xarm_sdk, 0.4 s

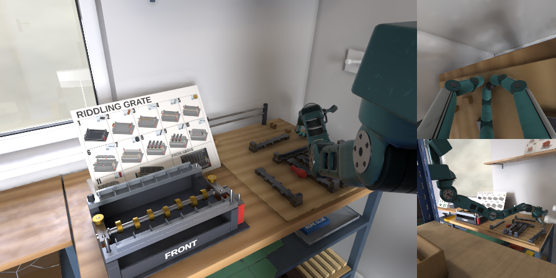R 765 -268 33, 49 -28 -83, -72 41 -56, 16, tips 0 -15 152, 15 8 154, -15 8 154. Base. Camera -205 324 562, 87 -15 -46, -18 -98 -1
arm.set_servo_cartesian([764.7, -267.8, 32.5, -145.7, 0.1, -119.6])
arm.set_gripper_position(90)
arm.move_thumb(0.0, -14.5, 152.4)
arm.move_index(14.6, 8.4, 154.1)
arm.move_middle(-14.7, 8.5, 154.2)
base.move(0.0, 0.0, 0.0)

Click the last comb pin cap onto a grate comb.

arm.set_servo_cartesian([765.1, -267.9, 68.0, -145.6, 0.1, -119.5])
arm.set_gripper_position(5)
arm.move_thumb(0.0, -14.7, 152.5)
arm.move_index(6.5, 4.4, 149.9)
arm.move_middle(-6.5, 3.3, 149.8)
base.move(0.1, 0.0, 0.0)
